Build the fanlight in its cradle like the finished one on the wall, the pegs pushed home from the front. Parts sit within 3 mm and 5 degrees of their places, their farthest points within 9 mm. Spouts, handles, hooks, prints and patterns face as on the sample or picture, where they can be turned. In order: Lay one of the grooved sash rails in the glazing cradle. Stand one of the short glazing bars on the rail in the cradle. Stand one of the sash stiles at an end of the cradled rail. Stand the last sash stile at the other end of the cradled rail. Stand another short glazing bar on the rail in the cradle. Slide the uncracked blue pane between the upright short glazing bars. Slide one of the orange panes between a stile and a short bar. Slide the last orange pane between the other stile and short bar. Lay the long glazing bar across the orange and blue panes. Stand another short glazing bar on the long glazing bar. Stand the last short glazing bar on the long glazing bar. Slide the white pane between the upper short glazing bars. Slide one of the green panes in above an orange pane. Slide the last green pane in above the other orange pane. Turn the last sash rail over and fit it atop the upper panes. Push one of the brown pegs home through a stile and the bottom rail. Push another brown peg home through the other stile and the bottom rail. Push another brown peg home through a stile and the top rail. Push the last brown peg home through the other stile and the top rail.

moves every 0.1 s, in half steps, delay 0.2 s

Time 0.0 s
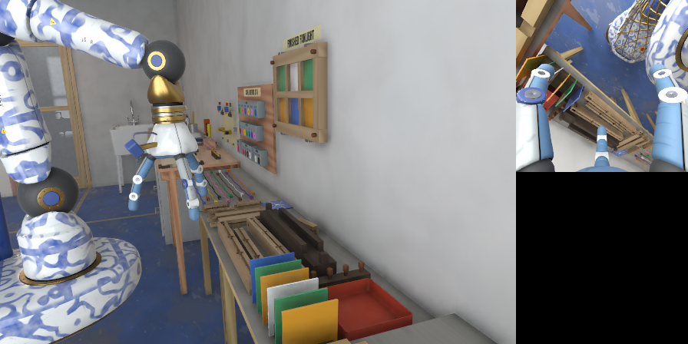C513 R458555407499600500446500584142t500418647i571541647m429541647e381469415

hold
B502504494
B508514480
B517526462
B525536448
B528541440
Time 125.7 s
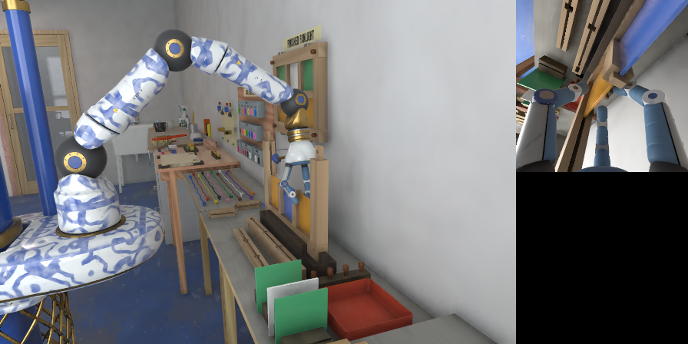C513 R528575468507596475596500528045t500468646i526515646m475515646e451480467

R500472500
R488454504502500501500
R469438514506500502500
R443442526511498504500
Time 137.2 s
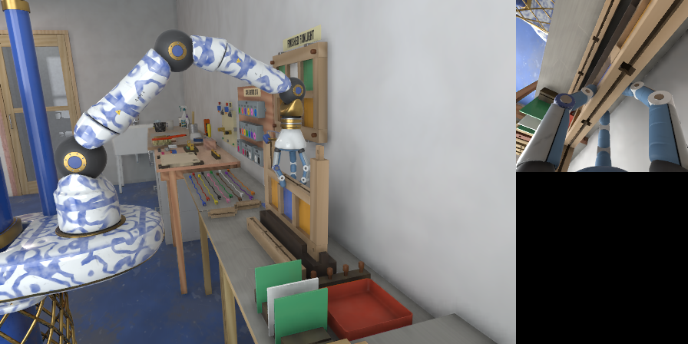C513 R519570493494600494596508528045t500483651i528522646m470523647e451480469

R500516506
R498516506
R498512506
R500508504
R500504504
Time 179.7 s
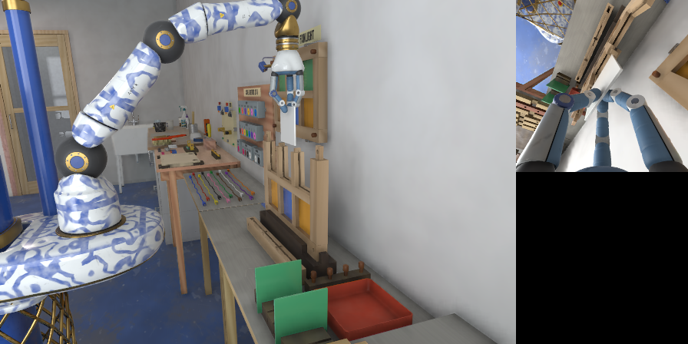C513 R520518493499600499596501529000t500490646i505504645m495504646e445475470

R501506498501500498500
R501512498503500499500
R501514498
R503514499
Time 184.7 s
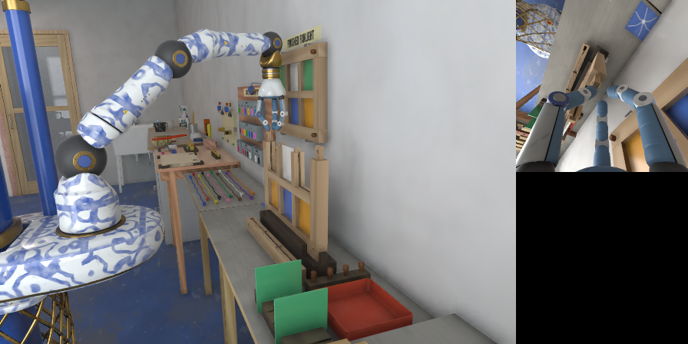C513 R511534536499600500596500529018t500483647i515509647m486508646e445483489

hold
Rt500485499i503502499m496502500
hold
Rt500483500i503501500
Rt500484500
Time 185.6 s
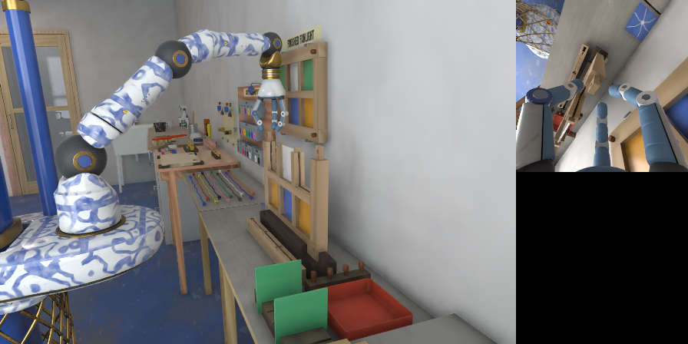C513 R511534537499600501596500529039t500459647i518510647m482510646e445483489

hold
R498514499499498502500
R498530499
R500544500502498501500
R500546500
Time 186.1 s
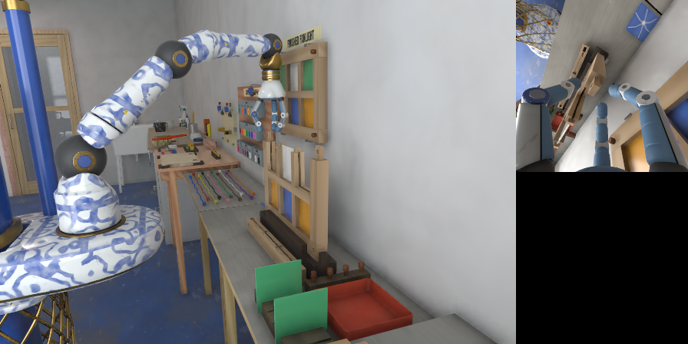C513 R510537537499600500595501530041t500457647i518510647m482510646e445483489

R500540500
R500530500
R498518499
hold
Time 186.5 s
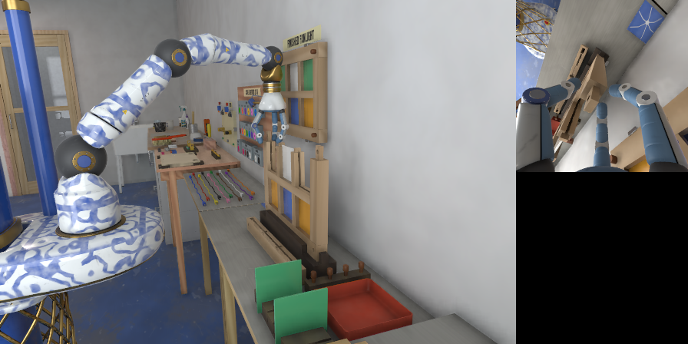C513 R510546537498600501595501531041t500457647i518510647m482510646e445482488

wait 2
Rt500503500i497499500m502499500
Rt500505500i495498500m504498500
Rt500505500i495497500
Rt500505500i495497500m504498500
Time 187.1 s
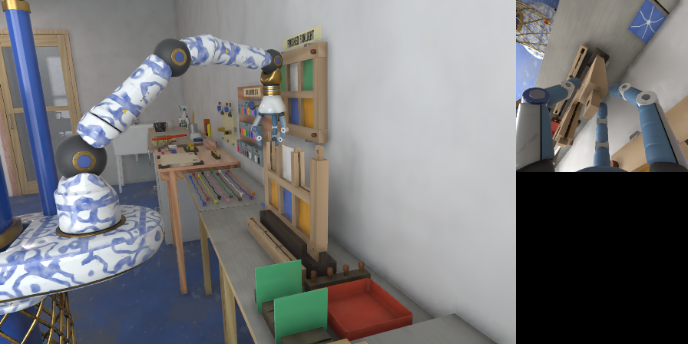C513 R510547536499600501595501531039t500458647i517510647m482510647e445482488

Rt500505500i495497500m504497500
Rt500505500i495497500m504497500
Rt500501500i499499500m504497500
Rm505497500
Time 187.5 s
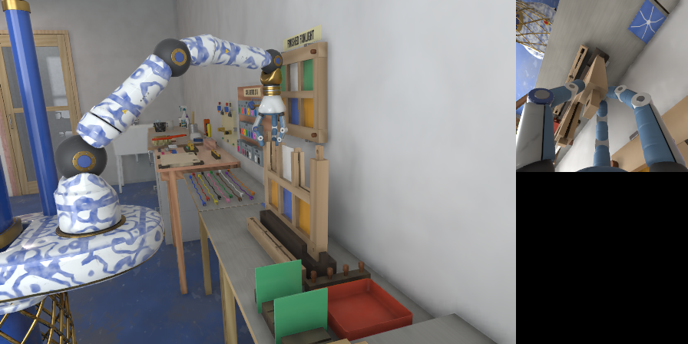C513 R510547537499600501595501531029t500463647i512507647m486508647e445482488

Rm506497500
Rm506496499
R500500500m507496499
Rt500508498i490494495m510494494
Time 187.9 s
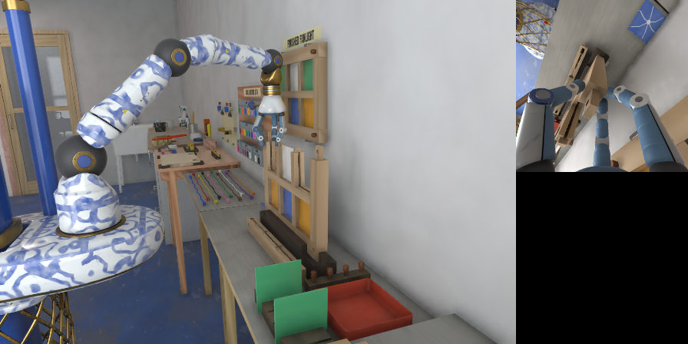C513 R510547536499600501595501531025t500463647i512507647m490506648e445482488

Rt500521493i476486484m523486482
Rt500532486i467481470m532480467
Rt500534484i468481469m532479466
Rt500534484i469481470m532479467
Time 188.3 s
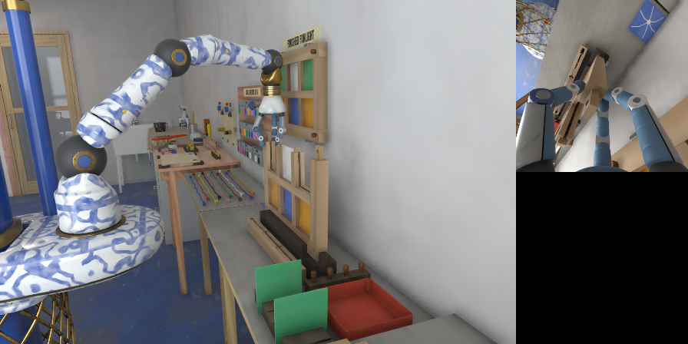C513 R510547536499600501595501531017t500465646i506505645m496505646e445482488

Rt500533485i468481469
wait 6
R500496500
R500494500
Rm531478468
hold
hold
R499502502
R499508504
R499512504
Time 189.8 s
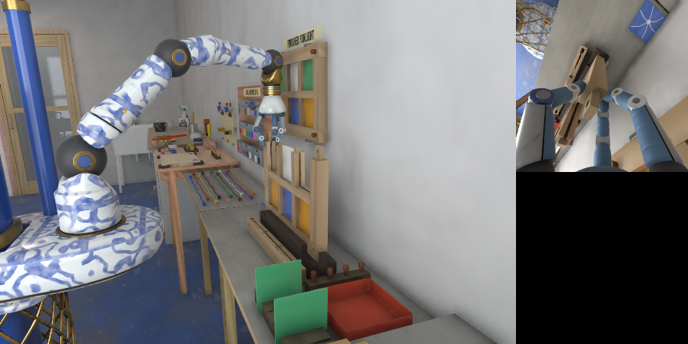C513 R510547537499600501595501531016t500466646i506505645m496505646e445482488

R500514504
R502510505
R505506504
R504504501
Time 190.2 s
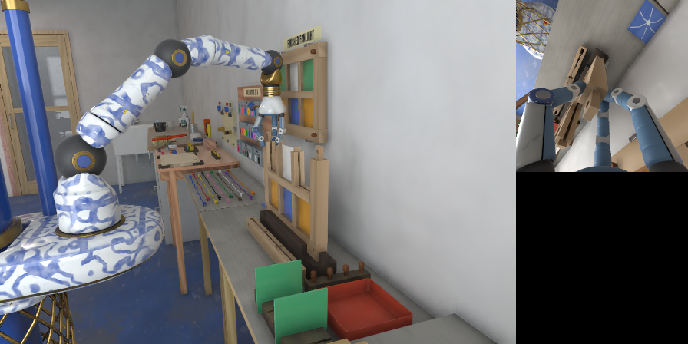C513 R510548537499600501595501531016t500466646i506505645m496505646e445483489

hold
hold
hold
Rt500492500i500498498m501498496
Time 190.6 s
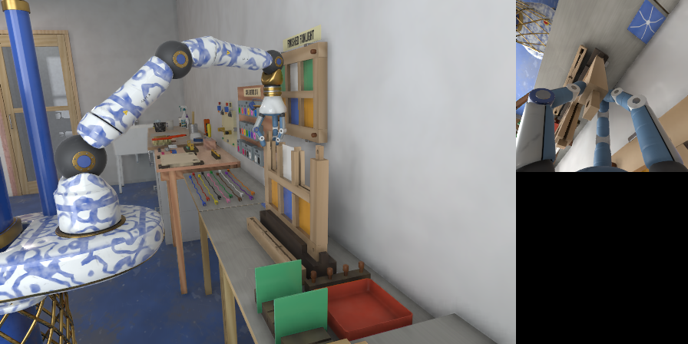C513 R511548537498600501595501531016t500466646i506505645m496505646e446483489

Rt500481499i511505502m492505500
Rt500478499
Rt500483499i511506503m491507501
R500500500t500501501i506503501m491504502
Rt500510501
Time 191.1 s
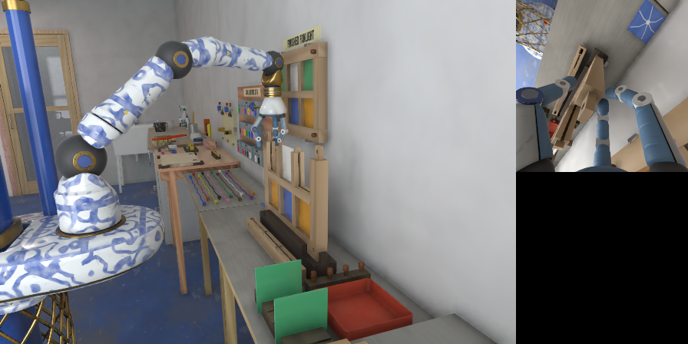C513 R511548538499600501595501531042t500445645i515509646m489509645e446483489

Rt500512502m496500501
Rt500507501
hold
hold
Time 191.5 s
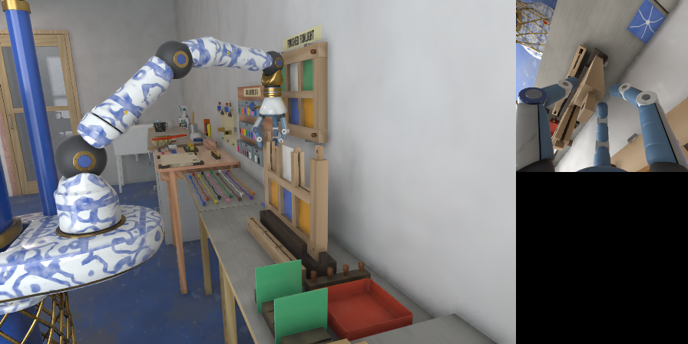C513 R511548538499600501595501531041t500456647i518510647m483510647e446483489

hold
hold
hold
R500502500
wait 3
R500500496t500505500i495498500m504497500
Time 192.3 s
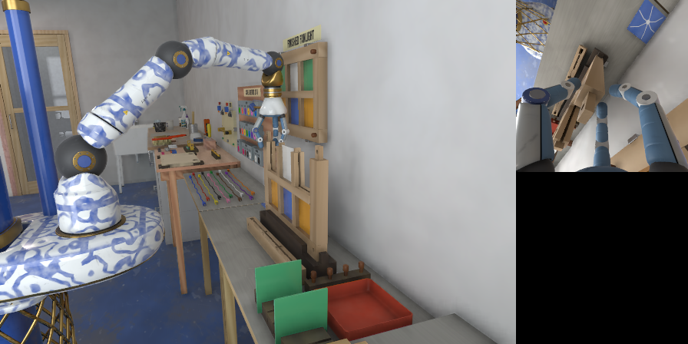C513 R511549538499600501595501531040t500457647i518510647m482510647e446483489

R500500494
Rt500505500i495497500m504497500
Rt500506500i495497500m505498500
Ri495497500m505498500
Rt500500499i495497500m505498500
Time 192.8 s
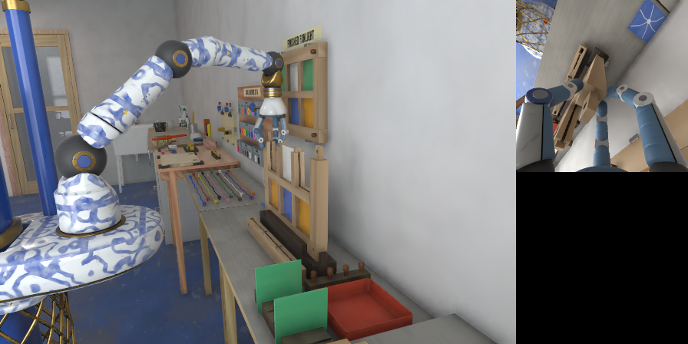C513 R511549537499600501595501531032t500461647i514509647m486508647e445483489

Ri495497500m505497500
Ri494496499m500499499
Ri494496499
Rt500506499i492495495m508495495
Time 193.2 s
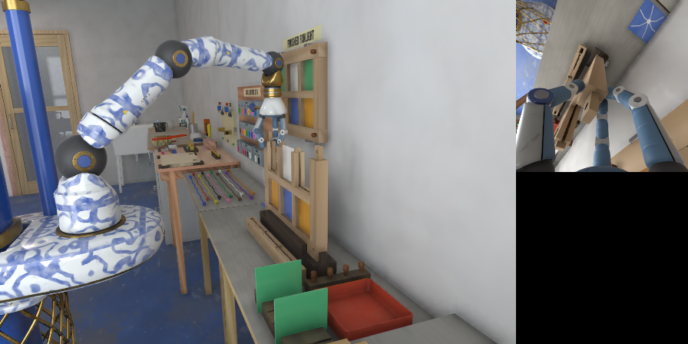C513 R511549537499600501595501531024t500462646i509506647m491506647e445483489

R499500502t500519495i479487484m523487485
R498500506t500531488i469482469m533481471
R497500509t500533486i467481466m533481468
R498500512i467481466m533481468
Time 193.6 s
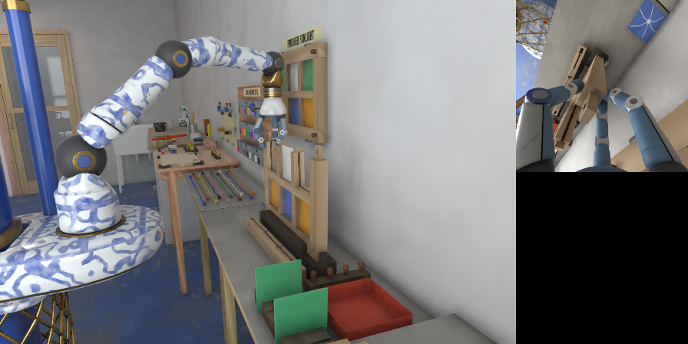C513 R511549537499600501595501531017t500463646i505503646m494503645e445483489

hold
hold
R497498501500500500500
hold
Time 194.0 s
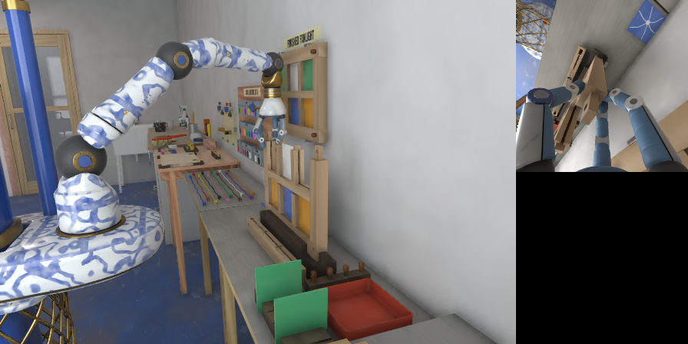C513 R511549538499600501595501531016t500464646i504503646m495504645e446484490

hold
R497500501
R494500498
R496498494
R500498494
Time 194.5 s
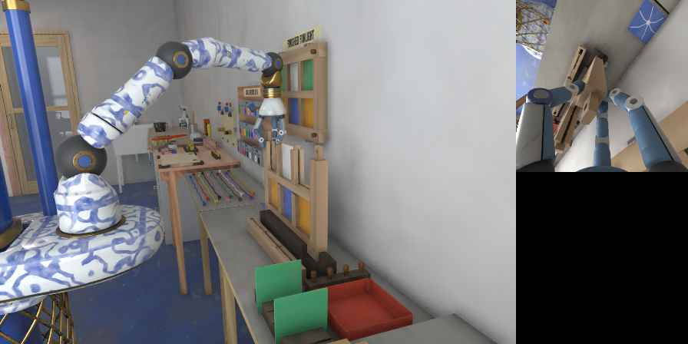C513 R510549538499600501595501531016t500465646i504503646m495504645e445483489

R502498494
R501498492
hold
hold
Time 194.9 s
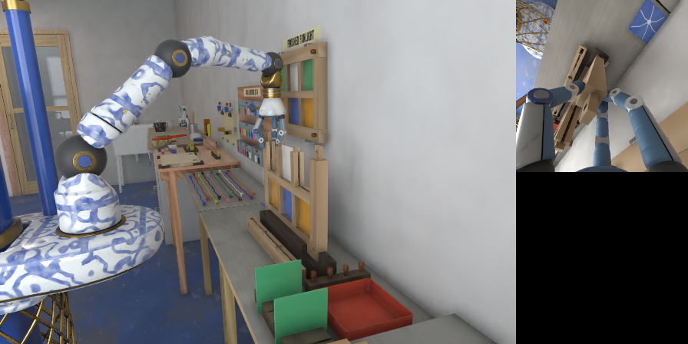C513 R510549537499600501595501531016t500464646i505503646m495504644e445482489

hold
Rt500490500i498498495m502498497
Rt500485500i508504500m490505502
Rt500482499i509505500
Rt500489499i511507502m488507502
Rt500502500i508505502m493505501
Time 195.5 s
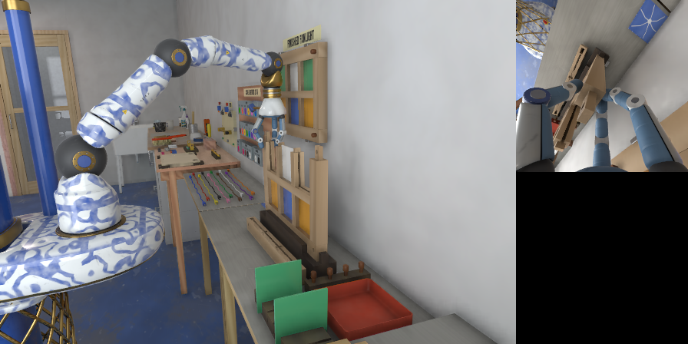C513 R510549536499600501595501531022t500458646i507503644m494503644e445482488

Rt500508501
R500500500t500509502
Rt500505501
hold
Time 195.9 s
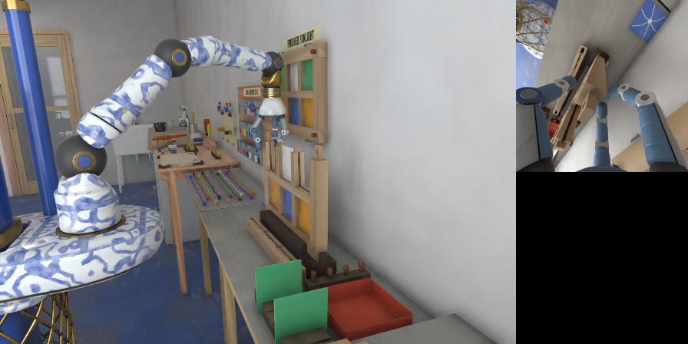C513 R510549536499600501595501531042t500452645i517510646m483510646e445482488

hold
R500482500
R500460500
R499436497500498500500
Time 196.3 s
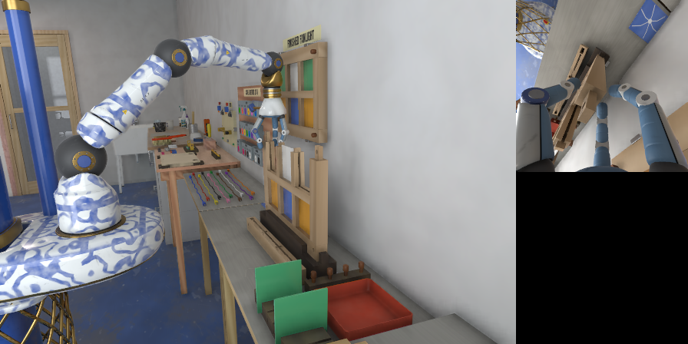C513 R510549536499600501595501531040t500456646i517510646m482511646e445482488

R497424486500494500500
R494428453500484500500
R492442418501474503500
R491450398500468504500
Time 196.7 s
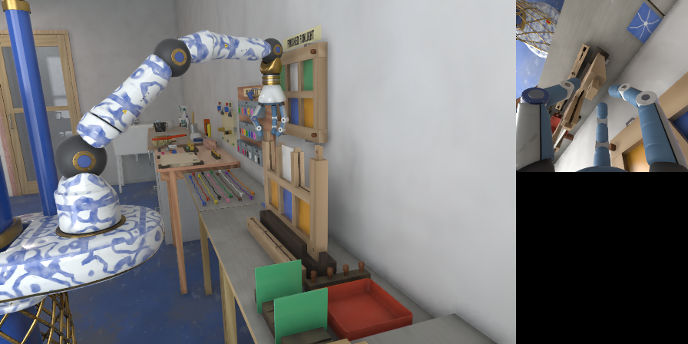C513 R510537535499600501595501533040t500456646i517510647m482511646e445482488

R492456397499466504500
R492458397499464504500
R490462394499464504500
R492470395500462504500
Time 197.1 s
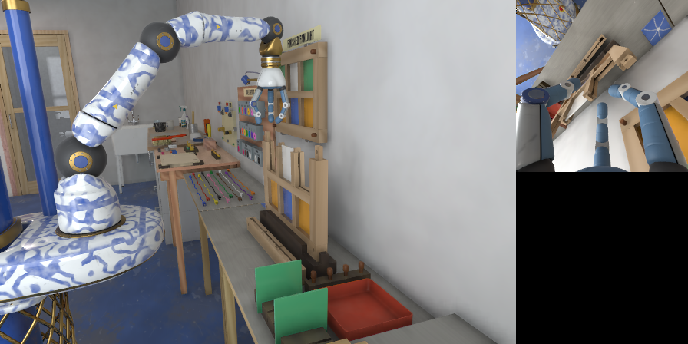C513 R508525514496600501584502555040t500456646i517510647m482511646e439471474

R495478400500462504500
R497488405498462506500
R497500409498462506500
R498520414500462506500
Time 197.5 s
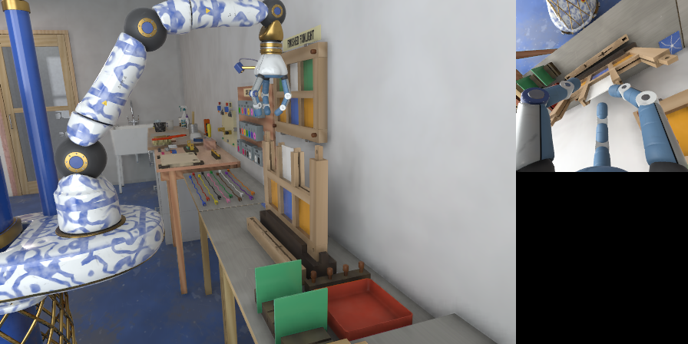C513 R507519492493600501565504576040t500456646i517510647m482511646e435467464

R500540415500462506500
R502558415500462506500
R501570417500466506500
R500578419500468506500
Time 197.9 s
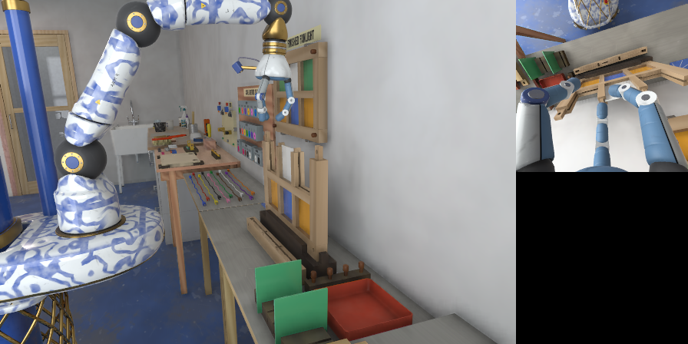C513 R507523475489599499545506589040t500456646i517510647m482511646e434466459

R501580423500470506500
R501582428500472504500
R502584426500472504500
R501584428502472505500
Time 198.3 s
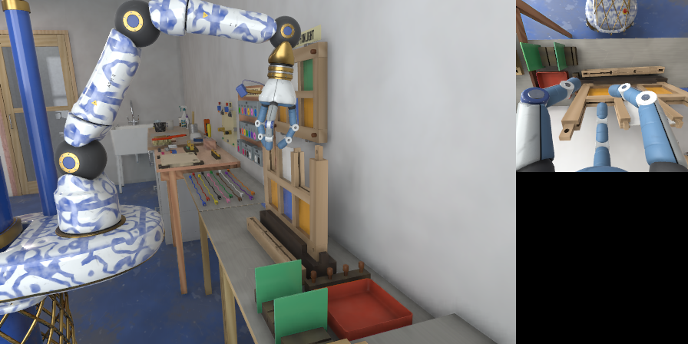C513 R507541456484599497519506598040t500456646i517510647m482511646e437468452

R501586430502474505500
R500586432500476504500
R502586432500476504500
R502588432500476504500
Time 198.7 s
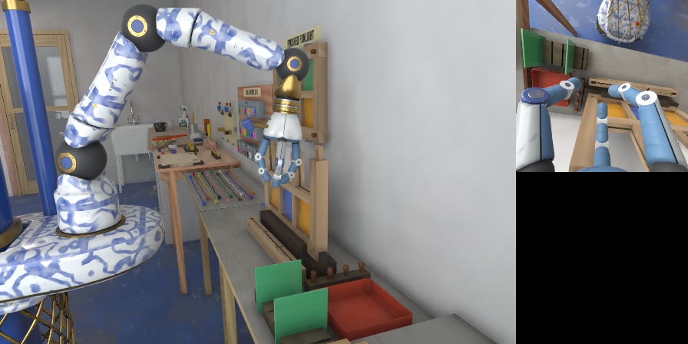C513 R507558443481598496501505600040t500456646i517510647m482511646e441471448

R501588434500476504500
R500584436500478504500
R501574445500480504500
R501556458499484502500
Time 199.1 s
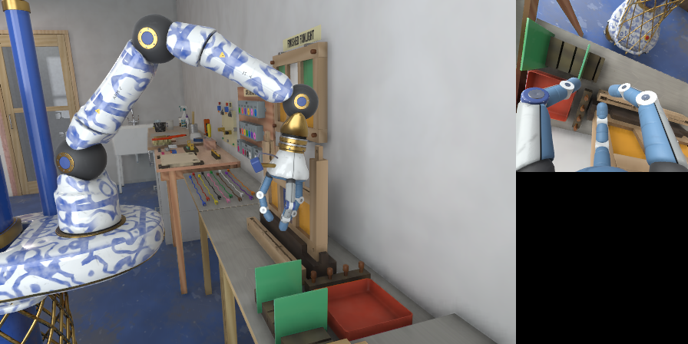C513 R507576428478597493483503598040t500456646i517510647m482511646e449478441

R499536474500490500500
R499516487
hold
hold
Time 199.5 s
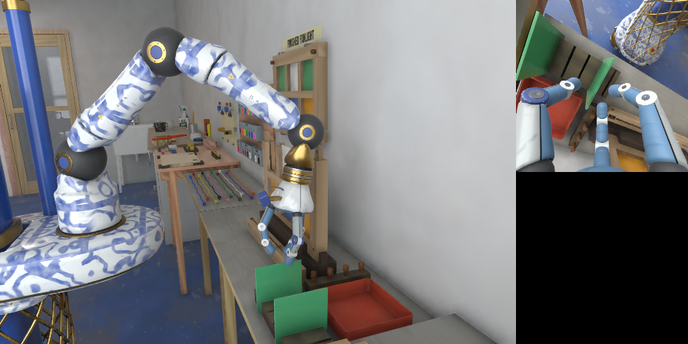C513 R507589419476597491471502596040t500456646i517510647m482511646e454485436

hold
R500500500
Rt500511500i499499500m501499500
Rt500517501
Rt500517501
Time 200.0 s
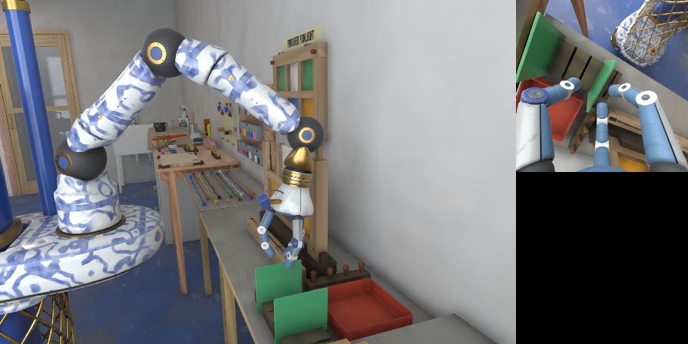C513 R507589419476597491471502596040t500456646i517510647m482511646e454485436

Rt500516500
hold
hold
hold
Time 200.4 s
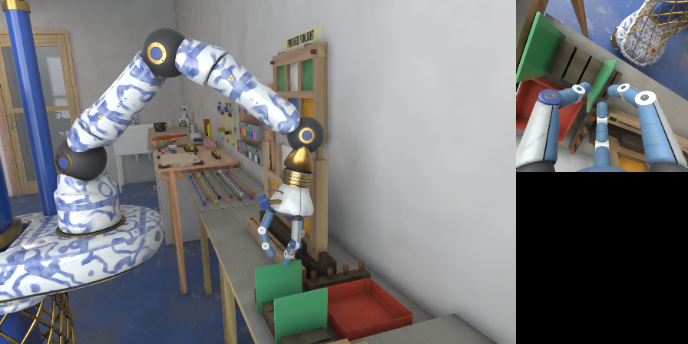C513 R507589419476597491471502596026t500475647i517509646m483510646e454485436

hold
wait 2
R500512500
R500524500498500499500
R500526500
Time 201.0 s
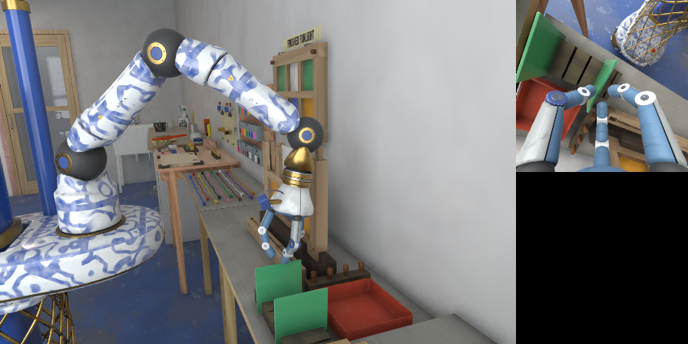C513 R507589419476597491471502596022t500481647i517509646m483510646e454485436

R500522500
R500512500
R500504500
hold
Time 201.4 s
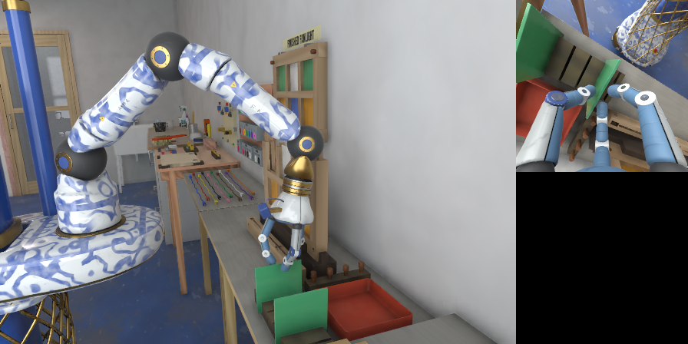C513 R507595419477597490471503596022t500481647i517509646m483510646e456487435

hold
Rt500505500i496498500m503498500
R501500498
Rt500506500i496498500m504498500
R501500498t500506500i496498500m504498500
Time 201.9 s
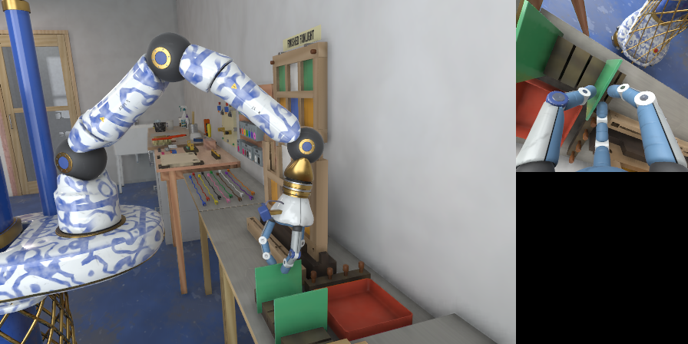C513 R507595418477597490471503596017t500485647i514508647m485509646e456487435

Rt500505500i496498500m504498500
Rt500506500i496497500m504498500
Rt500500499i500499499m504497500
Ri500500499m504497500
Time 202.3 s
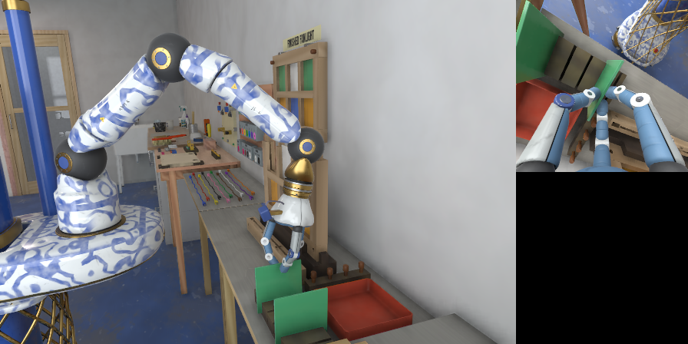C513 R507595418477597490471503596009t500489647i511507647m488507647e456487435

Rt500508496i491494495m507495496
Rt500521489i477486485m521488485
Rt500531481i467481472m531482471
Rt500532477i467479468m532480467
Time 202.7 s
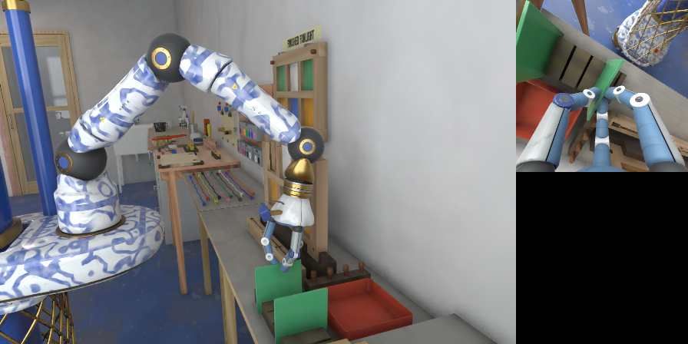C513 R508595418477597490471503596005t500490647i509506646m491506647e456487435

Rt500530478i469479469m530479469
Ri470478470
R500496500m529479471
R500482500
R499462502
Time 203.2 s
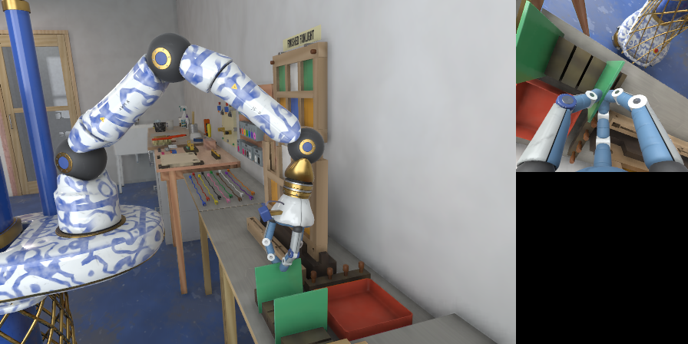C513 R508595418477597490471503596000t500493646i506506645m494506645e456487435

R501438509500504500500
R501422520500510500500
R505418543501520498500i469479469m530480470
R508420565501530496500
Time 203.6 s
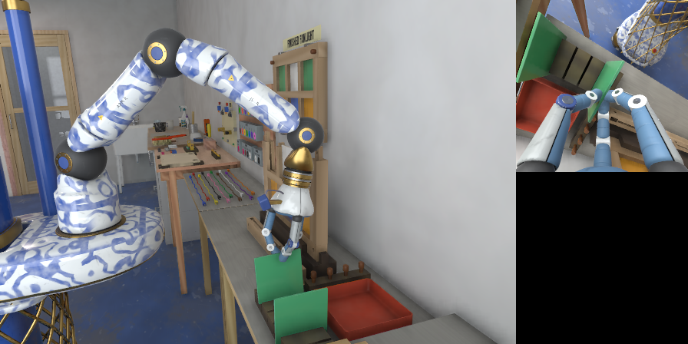C513 R508585419477597490473503596000t500493646i506506645m494506645e452482437

R508424576501536496500
R507424577501538496500
R506424577503538499500
R506424577503538499500
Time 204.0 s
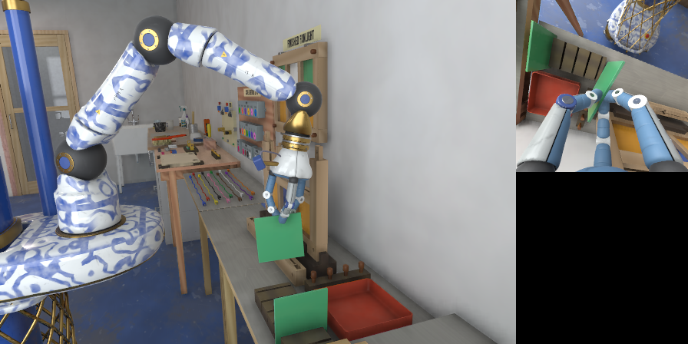C513 R509571431478597495492504600000t500493646i505507645m494507645e448477442

R504422574503536499500
R502420575503536497500
R501420573503536499500
R499418570503536499500
